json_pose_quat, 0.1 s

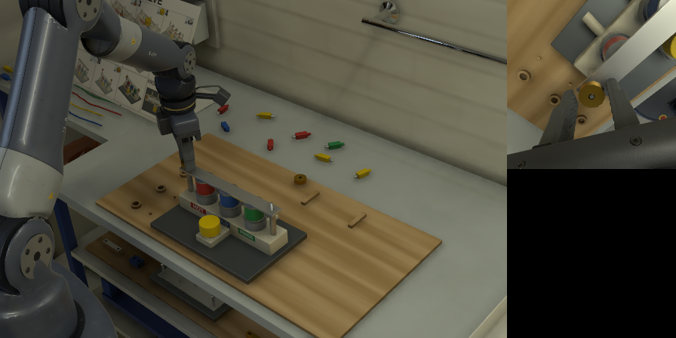R 499 207 892, 1 0 -100, -35 -94 -1, 34. Base. Camera -160 -925 1768, 48 66 -57, 78 -62 -7
{"arm": {"position": [0.499, 0.207, 0.892], "rotation": [0.003, -0.984, 0.177, -0.003], "gripper": 0.034}, "base": [0.000, 0.000, 0.000]}

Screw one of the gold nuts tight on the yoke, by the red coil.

{"arm": {"rotation": [0.005, -0.998, 0.068, -0.003]}}
